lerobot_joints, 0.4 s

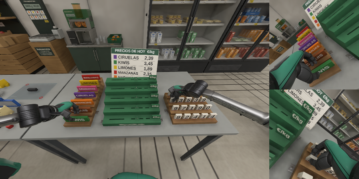R joints 60 55 -69 103 -139 56 -131, 559 -199 88, 7 3 -100, 99 10 7, 7, tips 15 35 124, 24 57 126, 6 58 125, -10 40 62, -21 39 56. L joints 50 105 -78 133 30 -35 73, 371 384 84, 7 0 -100, -99 -14 -7, 27, tips 15 -26 125, 24 -68 125, 6 -68 125, -10 -40 66, -22 -40 60. Torso joints 301. Base. Head 6 38. Camera 116 9 544, 74 8 -67, 11 -99 -1
{"right_j1.pos": 59.6, "right_j2.pos": 54.6, "right_j3.pos": -68.8, "right_j4.pos": 103.0, "right_j5.pos": -139.4, "right_j6.pos": 56.3, "right_j7.pos": -130.6, "right_grip.pos": 7, "right_thumb_x.pos": 15.1, "right_thumb_y.pos": 35.4, "right_thumb_z.pos": 124.2, "right_index_x.pos": 23.7, "right_index_y.pos": 56.9, "right_index_z.pos": 125.8, "right_middle_x.pos": 6.4, "right_middle_y.pos": 58.3, "right_middle_z.pos": 124.8, "right_ring_x.pos": -10.0, "right_ring_y.pos": 39.7, "right_ring_z.pos": 61.8, "right_little_x.pos": -20.8, "right_little_y.pos": 39.3, "right_little_z.pos": 56.1, "left_j1.pos": 50.0, "left_j2.pos": 105.3, "left_j3.pos": -78.2, "left_j4.pos": 132.6, "left_j5.pos": 29.8, "left_j6.pos": -35.5, "left_j7.pos": 73.0, "left_grip.pos": 29, "left_thumb_x.pos": 15.2, "left_thumb_y.pos": -25.8, "left_thumb_z.pos": 124.6, "left_index_x.pos": 23.6, "left_index_y.pos": -68.2, "left_index_z.pos": 125.4, "left_middle_x.pos": 6.1, "left_middle_y.pos": -68.4, "left_middle_z.pos": 125.2, "left_ring_x.pos": -9.8, "left_ring_y.pos": -40.0, "left_ring_z.pos": 66.2, "left_little_x.pos": -21.6, "left_little_y.pos": -39.6, "left_little_z.pos": 59.6, "t1.pos": 301.0, "forward.pos": 0.0, "left.pos": 0.0, "turn_left.pos": 0.0, "pan.pos": 6.1, "tilt.pos": 37.9}

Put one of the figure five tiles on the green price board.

{"right_j1.pos": 62.2, "right_j2.pos": 55.6, "right_j3.pos": -67.4, "right_j4.pos": 106.4, "right_j5.pos": -136.7, "right_j6.pos": 60.5, "right_j7.pos": -130.9, "right_grip.pos": 0, "right_thumb_x.pos": 17.1, "right_thumb_y.pos": 51.6, "right_thumb_z.pos": 118.6, "right_index_x.pos": 22.0, "right_index_y.pos": 48.4, "right_index_z.pos": 122.8, "right_middle_x.pos": 6.0, "right_middle_y.pos": 52.3, "right_middle_z.pos": 122.0, "right_ring_x.pos": -10.0, "right_ring_y.pos": 40.8, "right_ring_z.pos": 57.9, "right_little_x.pos": -20.8, "right_little_y.pos": 39.9, "right_little_z.pos": 53.1, "left_j1.pos": 50.0, "left_j2.pos": 105.3, "left_j3.pos": -78.3, "left_j4.pos": 132.6, "left_j5.pos": 29.8, "left_j6.pos": -35.4, "left_j7.pos": 73.0, "left_grip.pos": 29, "left_thumb_x.pos": 15.3, "left_thumb_y.pos": -25.6, "left_thumb_z.pos": 124.6, "left_index_x.pos": 23.7, "left_index_y.pos": -68.0, "left_index_z.pos": 125.0, "left_middle_x.pos": 6.0, "left_middle_y.pos": -68.0, "left_middle_z.pos": 125.3, "left_ring_x.pos": -9.9, "left_ring_y.pos": -40.0, "left_ring_z.pos": 66.4, "left_little_x.pos": -21.3, "left_little_y.pos": -39.1, "left_little_z.pos": 59.1, "t1.pos": 301.0, "forward.pos": 0.0, "left.pos": 0.0, "turn_left.pos": 0.0, "pan.pos": 6.1, "tilt.pos": 37.9}
